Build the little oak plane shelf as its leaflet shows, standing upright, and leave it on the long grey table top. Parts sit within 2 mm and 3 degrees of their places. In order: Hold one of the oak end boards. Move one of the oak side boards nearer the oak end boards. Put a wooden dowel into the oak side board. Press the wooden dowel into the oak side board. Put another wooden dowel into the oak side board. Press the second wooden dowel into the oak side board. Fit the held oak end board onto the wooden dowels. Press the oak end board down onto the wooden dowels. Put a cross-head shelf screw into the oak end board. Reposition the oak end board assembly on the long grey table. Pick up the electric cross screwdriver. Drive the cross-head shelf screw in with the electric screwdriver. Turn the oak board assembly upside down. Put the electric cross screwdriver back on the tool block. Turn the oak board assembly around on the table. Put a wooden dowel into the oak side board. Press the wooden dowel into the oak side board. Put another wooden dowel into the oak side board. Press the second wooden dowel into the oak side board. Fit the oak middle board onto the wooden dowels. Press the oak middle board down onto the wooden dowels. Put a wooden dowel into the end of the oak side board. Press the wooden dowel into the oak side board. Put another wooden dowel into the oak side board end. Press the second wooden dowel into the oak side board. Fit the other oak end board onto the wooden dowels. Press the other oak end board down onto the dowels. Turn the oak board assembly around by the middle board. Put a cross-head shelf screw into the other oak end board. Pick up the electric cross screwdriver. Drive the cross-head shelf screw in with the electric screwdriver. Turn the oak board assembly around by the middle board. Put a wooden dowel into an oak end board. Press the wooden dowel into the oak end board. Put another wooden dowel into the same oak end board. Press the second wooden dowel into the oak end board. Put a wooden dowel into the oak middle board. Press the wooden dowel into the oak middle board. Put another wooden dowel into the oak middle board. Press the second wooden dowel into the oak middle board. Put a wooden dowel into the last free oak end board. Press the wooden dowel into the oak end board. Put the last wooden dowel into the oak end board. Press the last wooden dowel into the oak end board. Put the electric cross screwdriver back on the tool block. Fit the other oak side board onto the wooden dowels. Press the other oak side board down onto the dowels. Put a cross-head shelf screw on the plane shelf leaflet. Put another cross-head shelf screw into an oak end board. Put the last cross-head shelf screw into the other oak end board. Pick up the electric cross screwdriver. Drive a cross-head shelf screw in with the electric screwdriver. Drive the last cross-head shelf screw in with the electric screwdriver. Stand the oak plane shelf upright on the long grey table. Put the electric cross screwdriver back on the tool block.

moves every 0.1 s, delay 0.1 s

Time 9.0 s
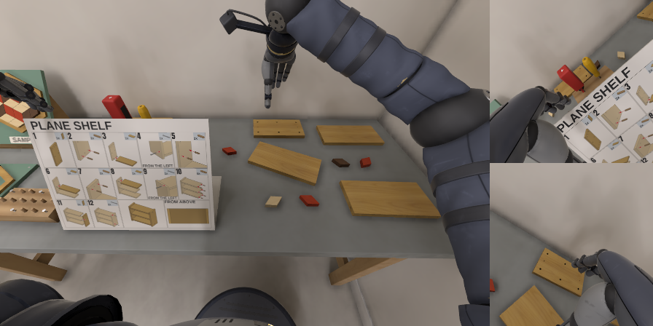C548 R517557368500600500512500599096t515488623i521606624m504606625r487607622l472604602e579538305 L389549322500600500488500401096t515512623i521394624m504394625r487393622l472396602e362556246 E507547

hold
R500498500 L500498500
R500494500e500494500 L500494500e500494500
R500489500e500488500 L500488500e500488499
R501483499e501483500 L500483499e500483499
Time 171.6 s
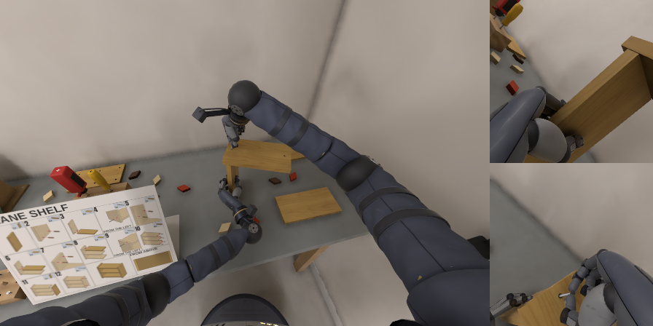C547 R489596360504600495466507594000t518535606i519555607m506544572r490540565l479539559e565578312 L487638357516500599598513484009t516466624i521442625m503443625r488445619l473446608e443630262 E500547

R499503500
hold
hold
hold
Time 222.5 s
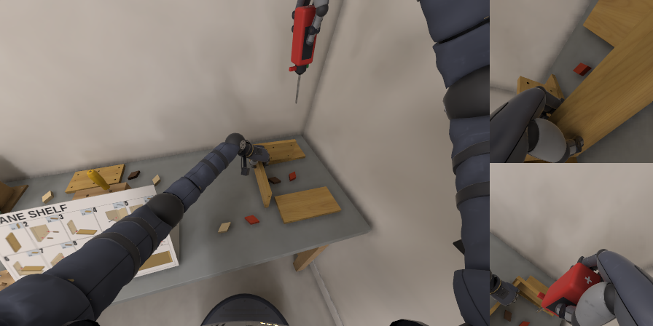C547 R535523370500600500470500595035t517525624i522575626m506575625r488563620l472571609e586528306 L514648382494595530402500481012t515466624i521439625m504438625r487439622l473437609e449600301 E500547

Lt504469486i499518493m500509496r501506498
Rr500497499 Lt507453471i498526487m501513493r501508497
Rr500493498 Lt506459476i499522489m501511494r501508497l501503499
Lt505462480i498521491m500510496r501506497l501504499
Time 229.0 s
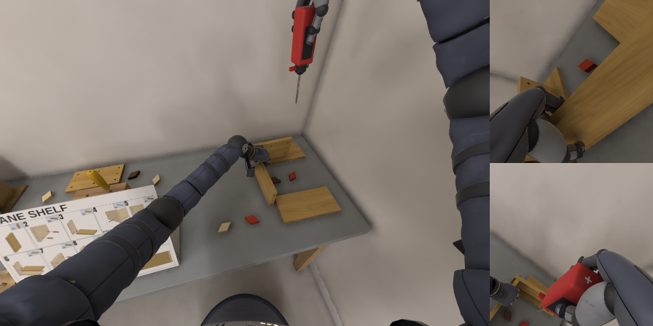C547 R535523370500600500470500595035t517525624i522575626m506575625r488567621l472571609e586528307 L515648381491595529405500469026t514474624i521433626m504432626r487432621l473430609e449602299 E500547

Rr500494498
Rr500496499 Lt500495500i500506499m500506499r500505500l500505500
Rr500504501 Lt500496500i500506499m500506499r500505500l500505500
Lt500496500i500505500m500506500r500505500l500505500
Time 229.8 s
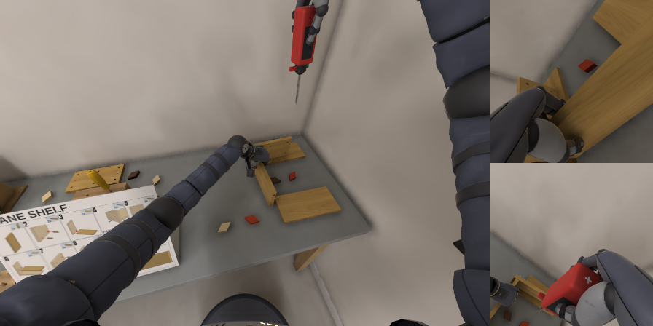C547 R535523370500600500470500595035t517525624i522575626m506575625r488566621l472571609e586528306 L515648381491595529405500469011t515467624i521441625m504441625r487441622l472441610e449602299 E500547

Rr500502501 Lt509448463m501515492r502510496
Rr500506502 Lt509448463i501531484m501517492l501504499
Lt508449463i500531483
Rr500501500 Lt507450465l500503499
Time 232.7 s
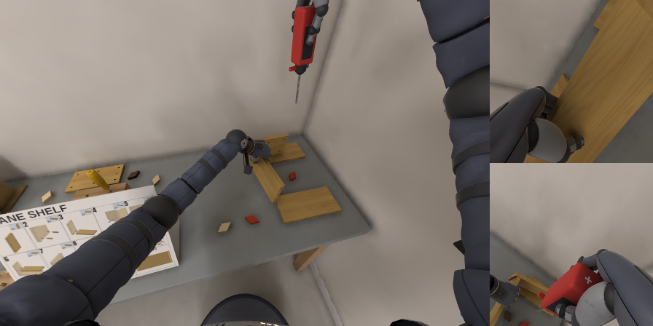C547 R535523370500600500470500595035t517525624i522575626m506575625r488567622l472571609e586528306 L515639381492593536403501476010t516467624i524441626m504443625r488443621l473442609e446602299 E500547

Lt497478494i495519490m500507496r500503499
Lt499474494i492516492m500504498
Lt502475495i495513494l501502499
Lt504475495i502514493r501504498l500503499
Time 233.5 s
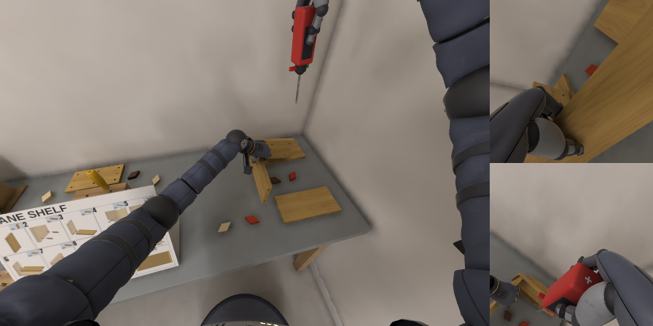C547 R535523370500600500470500595035t517525624i522575626m506575625r488567622l472571609e586528306 L515640381492593536403501476011t511474627i517449623m504447623r488445621l473443609e446602299 E500547

hold
Lt503477496i503516492m501511492r501511493l504510495
Lt502479497i503517491m501515489r501515490l506513493
Lt501479497i503517491m501518486r502517488l506514492
Lt499476496i502514492m501517485r504516488l505512492
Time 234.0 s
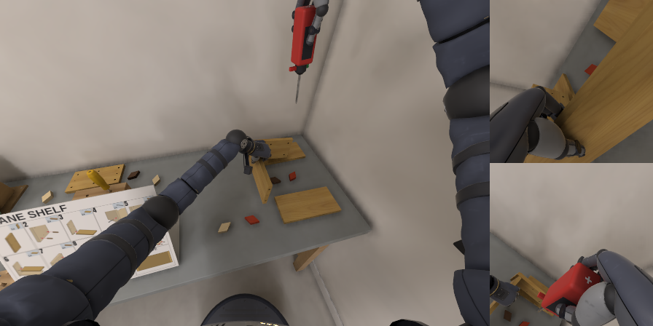C547 R535523370500600500470500595035t517525624i522575626m506575625r488567622l472571609e586528306 L515640381492593536403501476012t512479628i518452622m505451619r487451617l476450605e446602299 E500547

Lt496476497i502512493m501515486r503511491l502505496
Lt493476497i501510494m501512489r501505497l499496503
L500497498501500500500i501512492m500496503r499492506l495489507
Lt492476498i501509495m500493507r498484510
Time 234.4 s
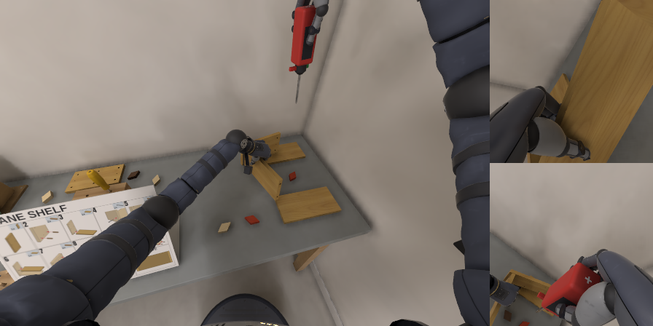C547 R535523370500600500470500595035t517525624i522575626m506575625r488567622l472571609e586528306 L515640381492593536403501476013t517484628i519455620m505457615r490460611l479458600e446602299 E500547

Lt493479498i500510494m500490508r497479510
L500498499t496483498i500515491r499492504l500499500
Lt501486499i501518489m499500500r500505498
Lt504486499i501519488m500505496r501510496l501503499
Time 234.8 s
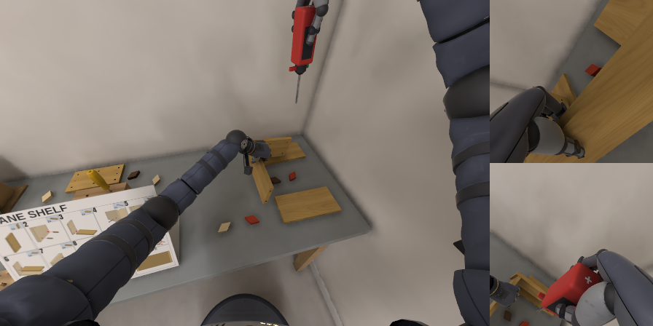C547 R535523370500600500470500595035t517525624i522575626m506575625r488567622l472571609e586528306 L515639381492593536403501476014t510478628i520452622m505447623r487441621l475447606e446602299 E500547

Lm500506496r501507496l501505498
hold
hold
hold
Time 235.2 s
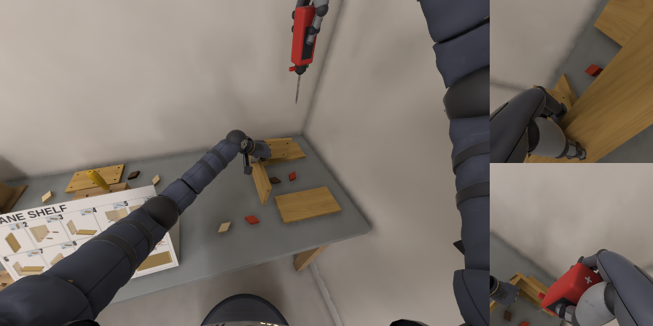C547 R535523370500600500470500595035t517525624i522575626m506575625r488567622l472571609e586528306 L515639381492593536403501476013t512481628i519455620m504452620r488451617l476451605e446602299 E500547

L500502499500500501500
L500506499
L500508499
L500509499
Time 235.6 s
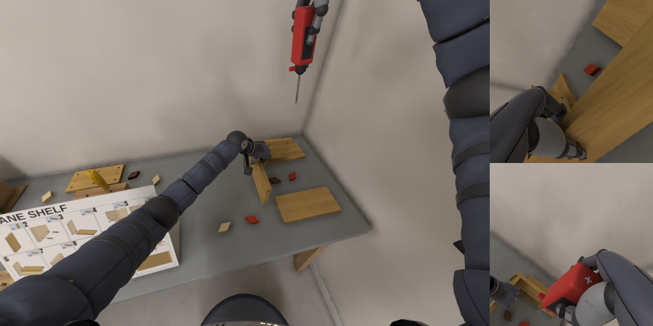C547 R535523370500600500470500595035t517525624i522575626m506575625r488567622l472571609e586528306 L515641381491593536403500476013t512481628i519455620m504452620r488451617l476451605e446602299 E500547

L500509499m500502499r500501500l499498501
L500508499m500503497l499495502
L500504499t500484499m501504496
Lm501504495l500499501
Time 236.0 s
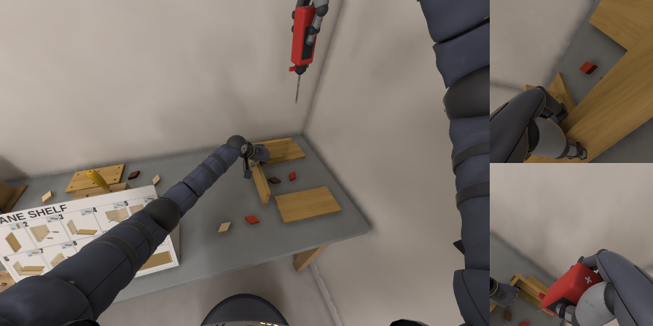C547 R535523370500600500470500595035t517525624i522575626m506575625r488567622l472571609e586528306 L515645382492593537403501476012t513481628i519455620m504453619r488452617l476450605e447603298 E500547

L500501499m500505495l500501500
hold
Lt501490500i501501500m499489508r499483505l497484503
Lt503488499i501504499m500494506r499489505l497491503
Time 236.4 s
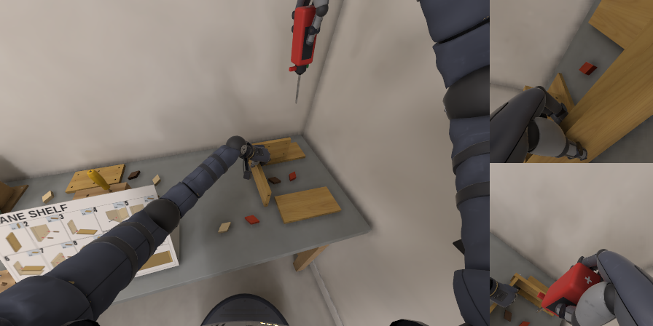C547 R535523370500600500470500595035t517525624i522575626m506575625r488567622l472571609e586528307 L515645381493593537403502477013t513482628i519454620m505453617r488452617l476449606e447604298 E500547

Lt505462490i500515491m500502500r500498503l498499502
Lt504460487i499520487m500509495r500506501
Lt504463487i498521488m501510496r500506500l500506500
Lt505458478i497526489m501515498r500508500l500509500
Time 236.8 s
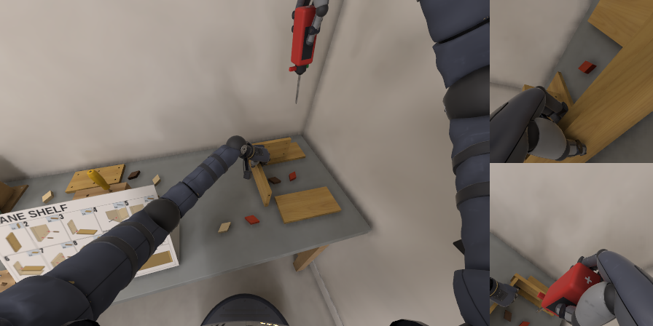C547 R535523370500600500470500595035t517525624i522575626m506575625r488567622l472571609e586528307 L515646381492593536403501476010t514476627i521451622m504450621r488445622l472443609e447603299 E500547

Lt504465483i498522492m501512499r500507500l500507500
Lt503473489i498518492m499509499
Lt502481493i498514493m500507497
Lt501488497i499509496m502504498
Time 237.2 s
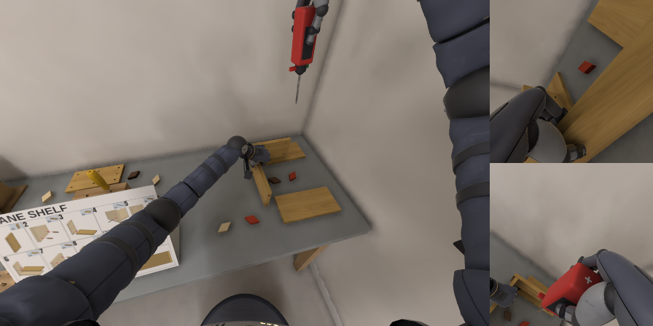C547 R535523370500600500470500595035t517525624i522575626m506575625r488567622l472571609e586528306 L515646381491593536403500476010t514479625i521454624m502454625r487452622l472451609e447603298 E500547

Lt501495499i499505498m502502499
Lt501496499i499504498
Lt501497500i500503499m500501500
Lt500497499
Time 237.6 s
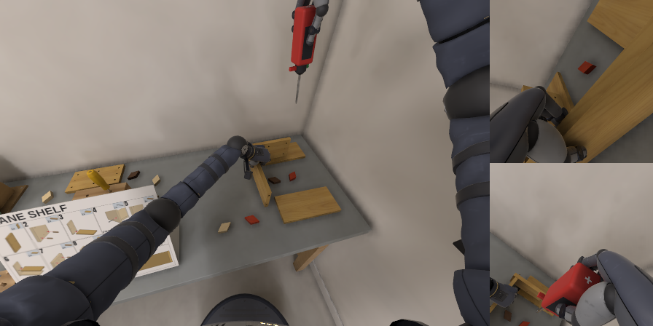C547 R535523370500600500470500595035t517525624i522575626m506575625r488567622l472571609e586528306 L515646381491593536403500476012t514481624i520454624m504454625r487453622l473451609e447603298 E500547

Lt500497500i500501500
hold
Lt500498500i500501500
hold
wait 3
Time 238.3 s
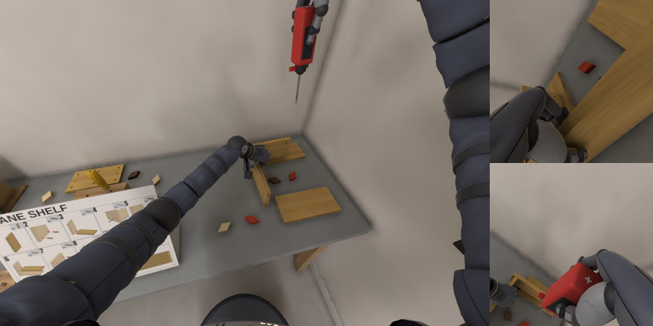C547 R535523370500600500470500595035t517525624i522575626m506575625r488567622l472571609e586528306 L515646381491593536403500476014t515483625i521453624m504454626r487453622l473451609e447603298 E500547

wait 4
Lt500499500
Li500501500
hold
hold
hold
L500501499t500499500m501500500
Lt500499500m500499500
Lt500501500i500498501m500498500r500498500l500498500
Lt500503499i500496501m499497500r500497500l500497500
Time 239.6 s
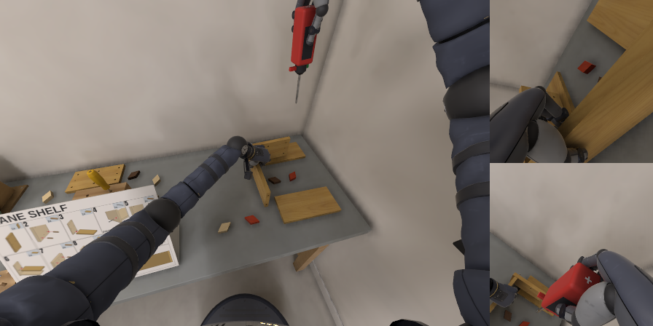C547 R535523370500600500470500595035t517525624i522575626m506575625r488567622l472571609e586528307 L515646381491593536403500476014t514483625i521454624m504453625r487453622l473451609e447603298 E500547

L500500500t500504499i500495501m500496500r500495500l500496500
Lt500506500i500488501m500487502r500489500l499487501
Lt501510500i500474502m500473502r499475500l500477500
Lt501515500i500473501m500474500r500470501l501476501
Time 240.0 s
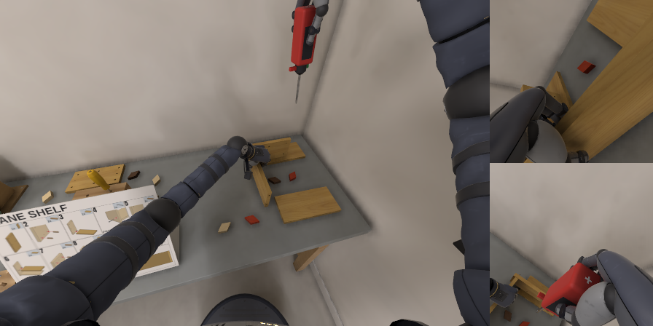C547 R535523370500600500470500595035t517525624i522575626m506575625r488567622l472571609e586528306 L515646381491593536403500476029t514489624i521445625m504443627r487444622l472441610e447603298 E500547

Lt501517500i500474500m500475499r500470500l500474499
Lt500514500i500475500m500478499r501479500l500477496
Li500474498m500475499r501480500l501482494
Lt500506499m500480499r500485499l501489495
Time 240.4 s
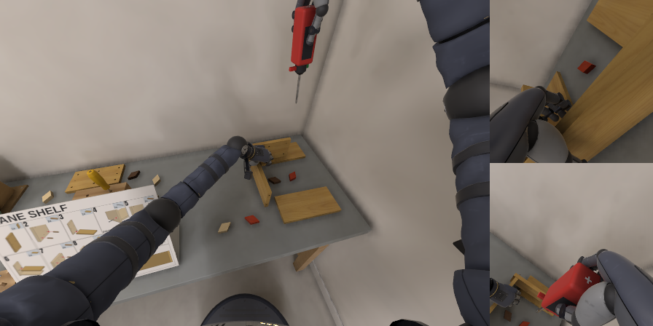C547 R535523370500600500470500595035t517525624i522575626m506575625r488567622l472571609e586528306 L515646381491593536403500476084t515508624i521408627m503410626r488408622l473408608e447603299 E500547

Li500491498
Lr500494499l499494497
Ll498494497
L499500499t500490502i500509501m501507500r500508500l499508504
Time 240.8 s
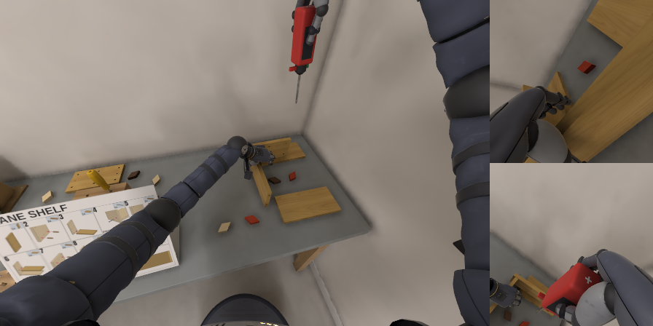C547 R535523370500600500470500595035t517525624i522575626m506575625r488567622l472571609e586528306 L515646381491593536403500476096t515512623i521395625m503394626r488394622l474401605e447603299 E500547

L498501500499499499500t500484502i500512501m501512500r500512500l499511505
L497502500498499499500t500485501i500512500m500511500r500512500
L497501500498500500500t500490500i500510500m500512500r500512500l500512501
L497501500498500500500t500491500i500511500m500512500r500512500l500511500
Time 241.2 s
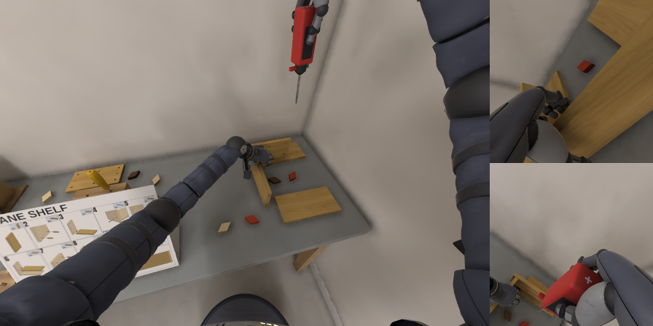C547 R535523370500600500470500595035t517525624i522575626m506575625r488567622l472571609e586528306 L514647381492594534403500475074t515496625i521409626m504406625r488407622l472411609e447603298 E500547

L497501500498499500500t500488500i500511500m500512500r500512500l500509499
L497501500498499500500t500489500i500511500m500512500r500512500l500510500
L497501501t500491500i500511500m500512500r500512500l500505500
L497502501499499499500t500491500i500512500m500512500r500511500l500505500
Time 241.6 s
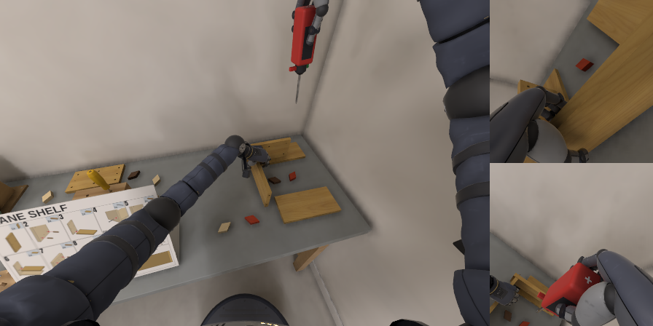C547 R535523370500600500470500595035t517525624i522575626m506575625r488567622l472571609e586528306 L513648382491595531403500474046t515484625i521423626m504422626r488423622l473426609e447603299 E500547

L497502500498499499500t500491500i500506500m500506500r500505500l500503500
Lt500496500i500504500m500505500r500504500
L499500500t500498499i500503499m500502499
Lt501489497i500507498m500505499
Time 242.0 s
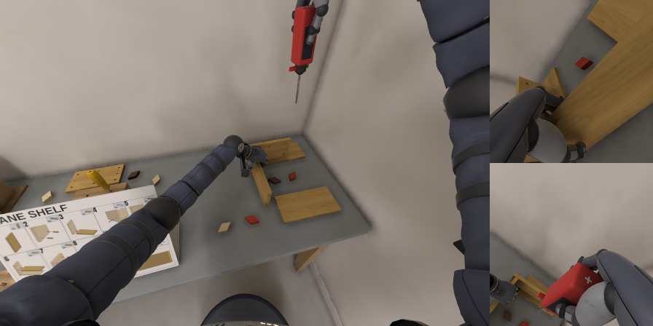C547 R535523370500600500470500595035t517525624i522575626m506575625r488567622l472571609e586528306 L512648382492595530404500474029t515475625i521432626m504431626r488431622l473430609e447603299 E500547

Lt500498500i501500500m500501500
Li500498501
hold
hold
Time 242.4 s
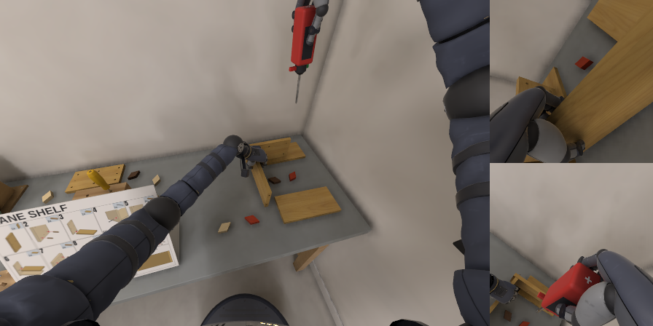C547 R535523370500600500470500595035t517525624i522575626m506575625r488567622l472571609e586528306 L512648382492595530404500474025t515473625i521433626m504433625r488432622l473430609e447602299 E500547

hold
L499500500
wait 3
Lt500494500i500506500m500505500r500505500l500505500
L500500499
Lt500494500i500507500m500505500r500505500l500505500
Lt500495500i500507500m500505500r500505500l500505500
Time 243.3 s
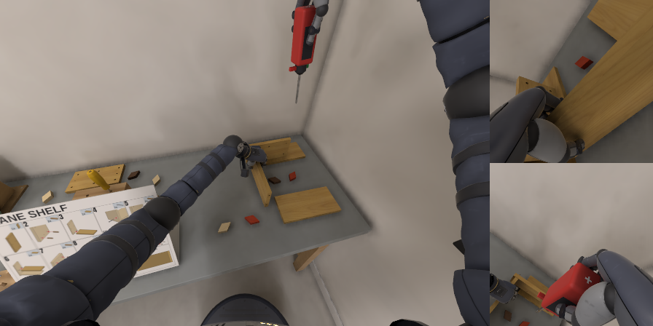C547 R535523370500600500470500595035t517525624i522575626m506575625r488567622l472571609e586528306 L511649382492595530404500474017t515469625i521437626m504436625r488436622l473434609e447602299 E500547

Lt500500499i500504500m500505500r500505500l500506500
Lt500500499i500501499m500506500r500505500l500506500
Lt502478492i499512495m500504497r500506500l500507500
Lt505458480i499522490m500508495r500507498
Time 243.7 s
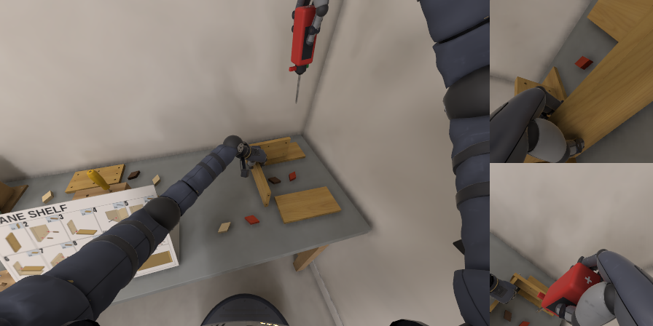C547 R535523370500600500470500595035t517525624i522575626m506575625r488567622l472571609e586528306 L511649382492595530404500474014t515470625i521441626m504441626r488441622l473440610e447603299 E500547

Lt509445463i498530484m501513492r501508497
Lt510445461i499531483m501514493r501510496l501505498
Lt509447463m501513493l501504498
Lt507450467i498529485m500512494r501509496
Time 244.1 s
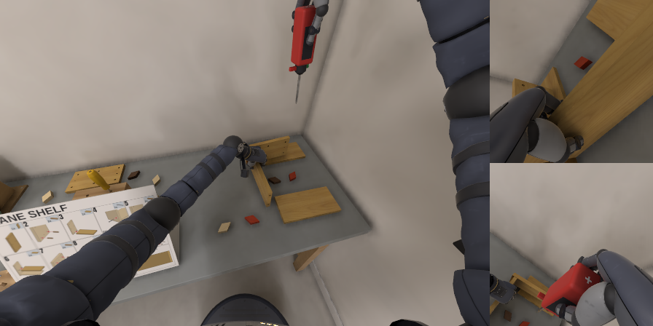C547 R535523370500600500470500595035t517525624i522575626m506575625r488567622l472571609e586528306 L512649382492595530403500474009t516466624i521442625m505442625r487443622l473444610e447603299 E500547

L500498500500499500500t505454472i498527487m500511495
Lt503459477i498524489m500509496r501507497l500501500
Lt502462481i498522490m500508496r501506497
Lt501466484i498520492m500507497r501506498
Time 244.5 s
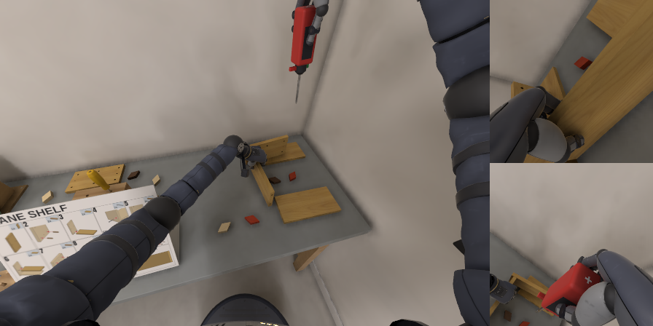C547 R535523370500600500470500595035t517525624i522575626m506575625r488567622l472571609e586528306 L512649382492595529403499474009t517466624i522441626m504442625r487444622l473445609e447602299 E500547

Lt499469486i495518492m500505497r501505498
L499497497501500501500t499470487i493517493m500504498r501504498l501501500
L500493497503500501500t499472488r501505498
L501489496505500501500t500471488l502502499
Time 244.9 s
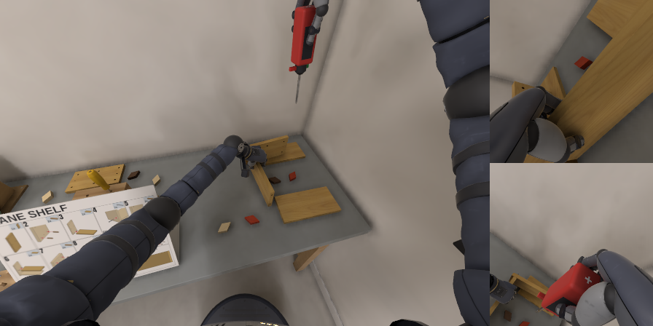C547 R535523370500600500470500595035t517525624i522575626m506575625r488567622l472571609e586528306 L512648382491595530404499474010t516466624i523441626m504441625r487443622l472444609e447603299 E500547

L502485495506500501500t501468486i496520492m501506498
L502483493506500502500t501467485i496521491r501506497
L503480492507500502500i498522491m500507497
L503481492508500502500l502502499
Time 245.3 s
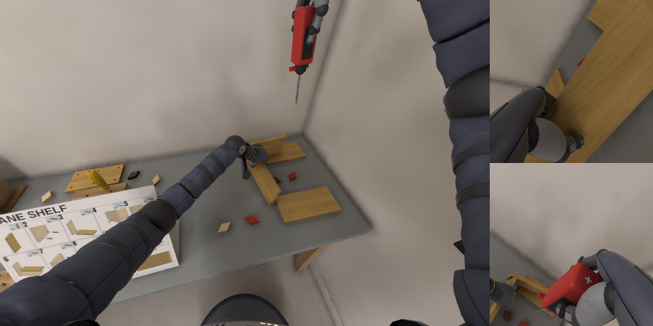C547 R535523370500600500470500595035t517525624i522575626m506575625r488567622l472571609e586528306 L512644380488592537404498474010t517465624i519440626m504441625r488443622l473444609e444604297 E500547

L503484492508500502500
L503487491508500502500t496468485i495521491m501506497r500504498
L503488491508500502500t495468486i494519492m501505498l501503499
L503489491507500501500t495470487
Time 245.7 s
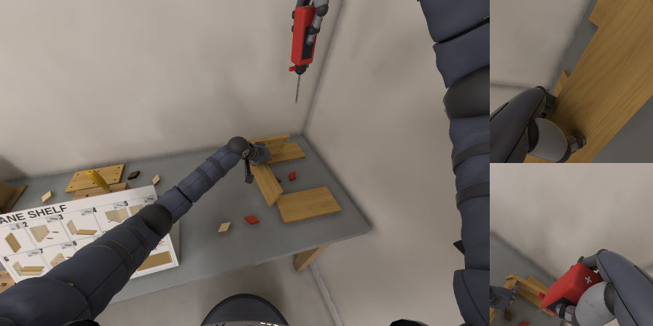C547 R535523370500600500470500595035t517525624i522575626m506575625r488567622l472571609e586528306 L513637377485587547404497473010t520467625i525441626m504442625r488443622l474442610e441606296 E500547

L502490492507500501500
L501493494
Lt495471487i497518492l502503499
hold
